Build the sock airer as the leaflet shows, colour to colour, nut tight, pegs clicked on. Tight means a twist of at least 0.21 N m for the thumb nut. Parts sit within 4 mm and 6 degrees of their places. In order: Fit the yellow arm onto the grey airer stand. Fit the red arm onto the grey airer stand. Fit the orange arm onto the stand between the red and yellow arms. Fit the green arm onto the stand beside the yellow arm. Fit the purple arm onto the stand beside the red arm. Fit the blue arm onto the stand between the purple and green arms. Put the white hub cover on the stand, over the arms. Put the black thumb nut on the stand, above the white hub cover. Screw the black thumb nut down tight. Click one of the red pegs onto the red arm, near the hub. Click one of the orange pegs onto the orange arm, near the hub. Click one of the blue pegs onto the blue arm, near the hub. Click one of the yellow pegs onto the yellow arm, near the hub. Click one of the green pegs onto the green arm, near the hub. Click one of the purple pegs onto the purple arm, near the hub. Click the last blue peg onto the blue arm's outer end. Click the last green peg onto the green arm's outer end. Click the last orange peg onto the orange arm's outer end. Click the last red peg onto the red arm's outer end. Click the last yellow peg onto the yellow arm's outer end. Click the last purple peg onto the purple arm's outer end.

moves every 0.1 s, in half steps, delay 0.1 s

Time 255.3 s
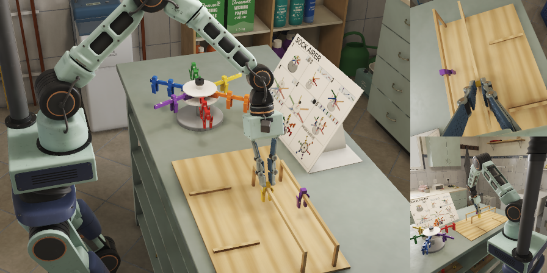C534 R541754583510594467404500471014e464637619

R501436502
R500402504
R500384509
R499378528
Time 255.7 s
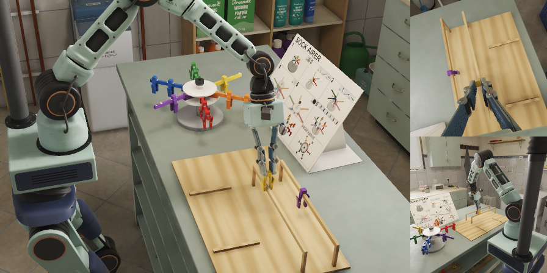C534 R541741583511594467404501471014e459631617

R495386550501498502500
R492404579499484503500
R489424603498468501500
R487448620498454501500
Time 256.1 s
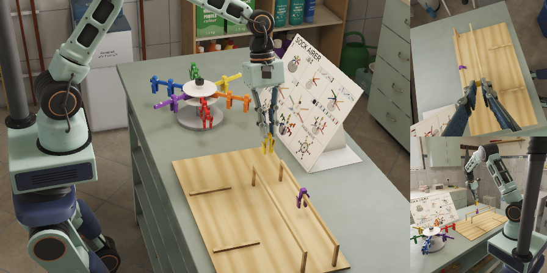C534 R540719591511594468405501469014e448624617

R485466626500444500500
R486484627501440502500
R486492632501440502500
R486500632501442502500
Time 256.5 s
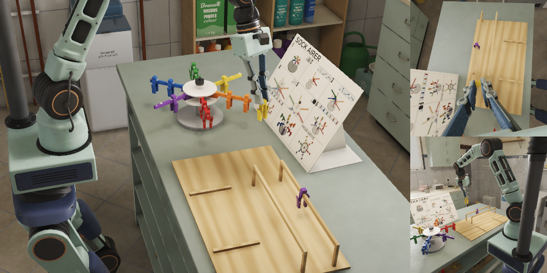C534 R537708617523594473423500437014e438619620

R486500632503442501500
R485500630503440501500
R484500631502440499500
R485502633502440499500
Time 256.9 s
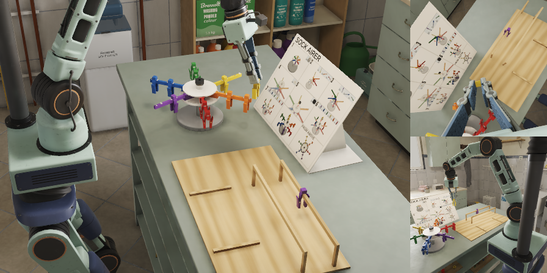C534 R534708650532594487463499407014e435619623

R485500635503440501500
R485500633503440501500
R485502633502440499500
R485506633502440499500
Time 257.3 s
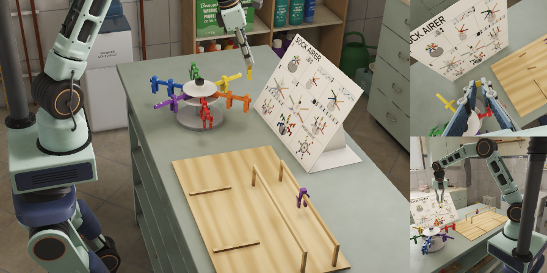C534 R531708675534594500502500400014e438621627

R485512633503440501500
R486524627503442501500
R487536620502446499500
R487560607502466499500
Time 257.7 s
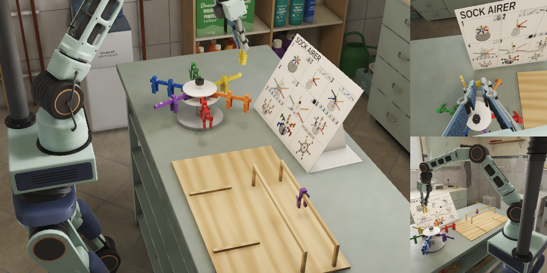C534 R527711708529594517551500414014e445629635

R489578585
R494576553
R498560522502500499500
R501530502
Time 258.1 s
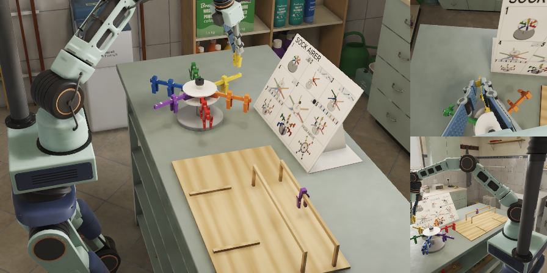C534 R524725727526594521563499423014e451641646

hold
hold
hold
R501520497500502500500
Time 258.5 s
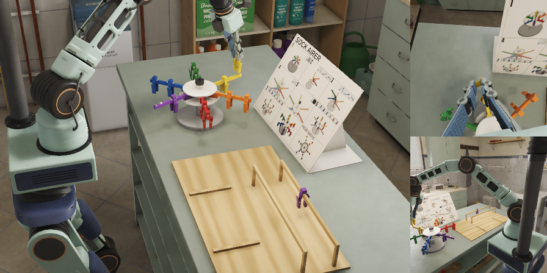C534 R524729727526594522563500423014e451642647

R503540496500504500500
R504550498
R502548499
R500540500499500498500
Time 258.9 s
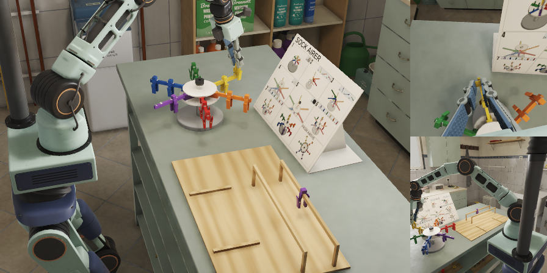C534 R525738727527594521562500422014e452644648

R500532500
R500524500
R500516500
R499508498
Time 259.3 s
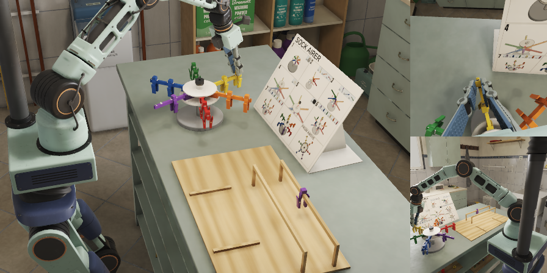C534 R525744727527594521562499422014e453646650

hold
hold
R502504499499500503514
hold
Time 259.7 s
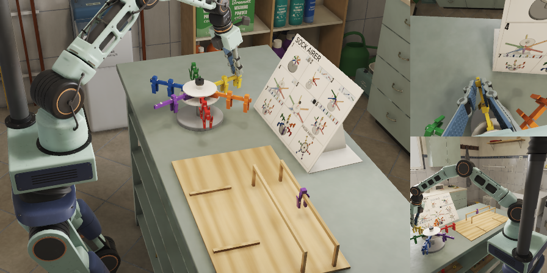C534 R525744727527594521562499422014e453646650

R500502500500500500500
hold
R499494498
R505476484
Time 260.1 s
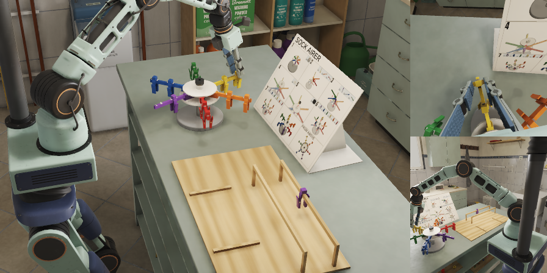C534 R525745727527594521562500422028e453646650

R512456462
R521450425499492503500
R529462389497484504500
R537478369496476505500
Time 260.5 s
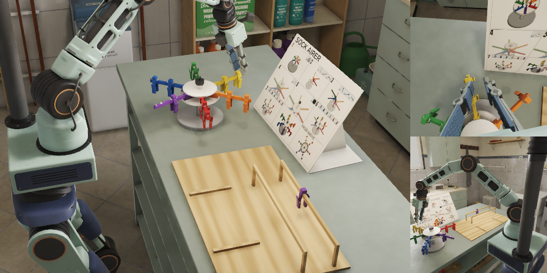C534 R527737718526594521564499423028e453640643

R536488368493468508500
R536494368491464509500
R537498365491464509500
R535498366492466506500
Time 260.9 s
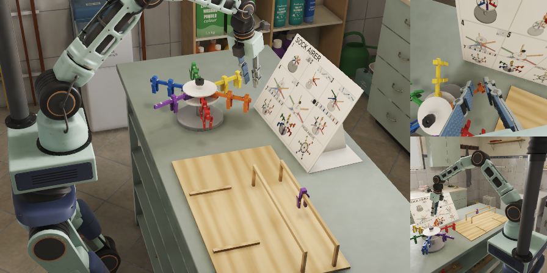C534 R536734685516596521581499442028e459634624

R535500366491466505500
R536500368489466506500
R536500368489466506500
R537502365490464503500
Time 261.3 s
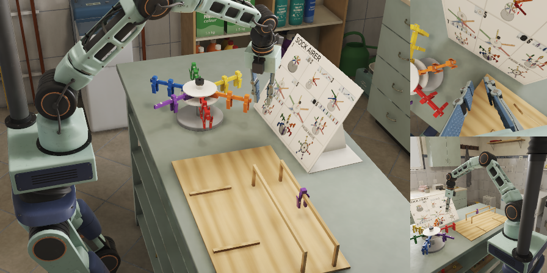C534 R544734656507598518593500464028e465635608

R538502362490464503500
R536500368490466503500
R537502369489466501500
R537502369488464499500
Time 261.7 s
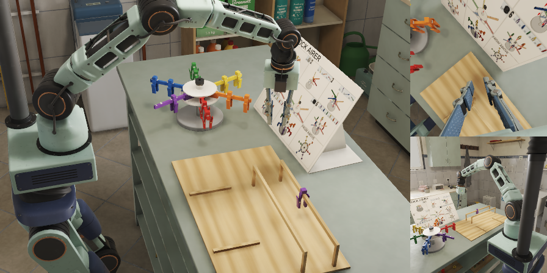C534 R552734626501599512600500490028e470639596

R537504365488464499500
R537510365488466499500
R537516369489468497500
R537530374491474496500
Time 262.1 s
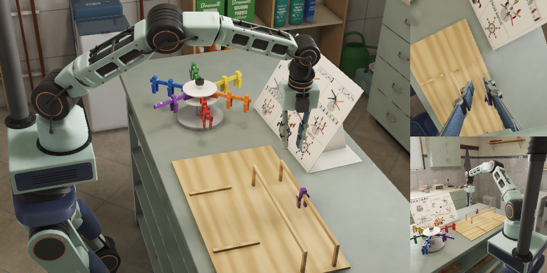C534 R560735597499600504599501517028e474647586

R531542384495482498500
R521550421496492500500
R511550458497498499500
R505532488
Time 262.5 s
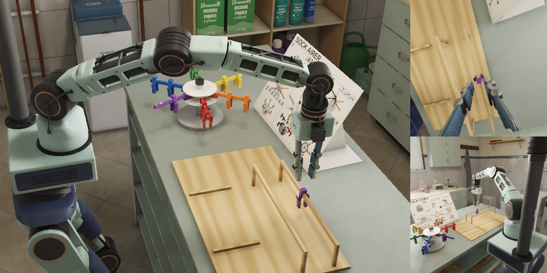C534 R565744575499600500596501528028e479658578

hold
R500498500499500498500
hold
R500502500
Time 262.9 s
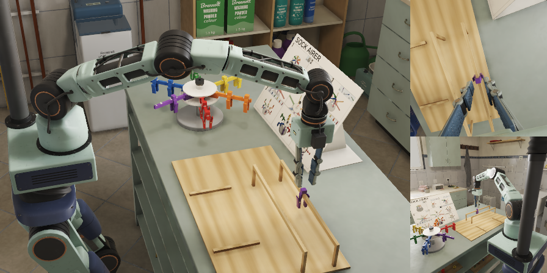C534 R566747575500600500596500528028e480659577

R500516500
R499528498501498497500
R496532497
R497526499500500500500
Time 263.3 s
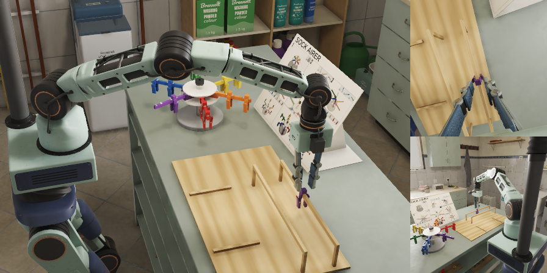C534 R566751574501600500596499529028e480660577

R500518500
hold
R500500500
R500498500500500500472
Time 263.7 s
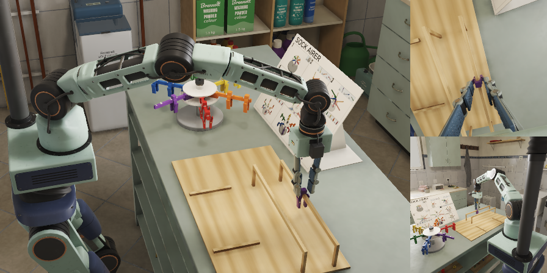C534 R565754574500600500596500529028e481661576

hold
hold
hold
hold
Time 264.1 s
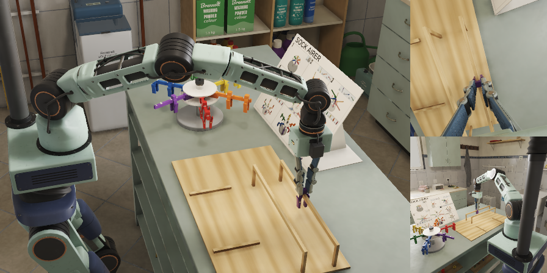C534 R565754574500600500596500529014e481661576

hold
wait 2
R500472500
R501440502
R499404503
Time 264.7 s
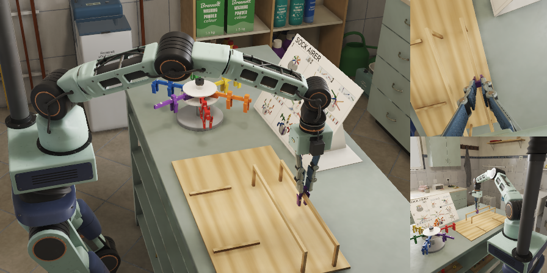C534 R566750574501600500596500529014e480660576

R492384506
R477378521
R460390539500496500500e457432509
R439410560500482500500
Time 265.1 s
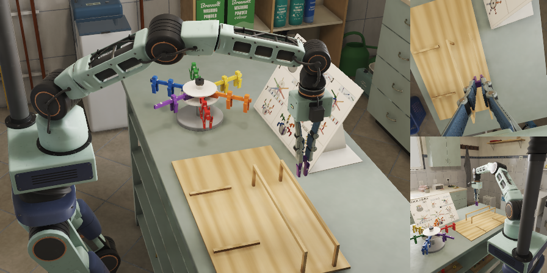C534 R563729576501600500596499529014e475650579

R421432574501466502500
R413454583501452502500
R406472588499444503500
R406486591499442503500
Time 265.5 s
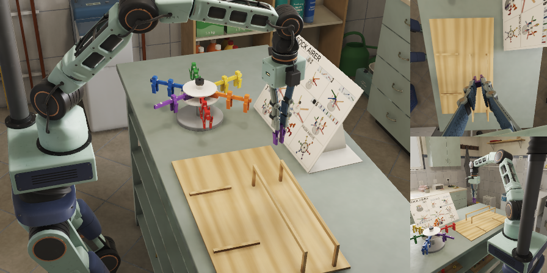C534 R545712594502600500584499554014e460632581

R407494593502440504500
R404498592502440504500
R406500588501442502500
R404500592501440502500
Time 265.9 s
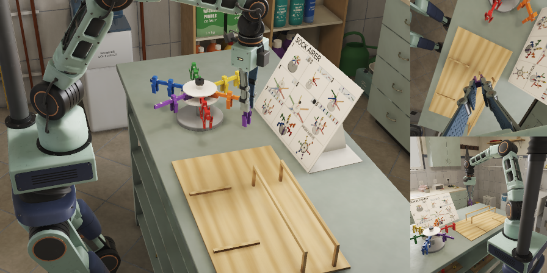C534 R524711614501600500552500585014e445620586

R407498590501442502500
R406500591501442502500
R406500588501444502500
R406500591501442502500
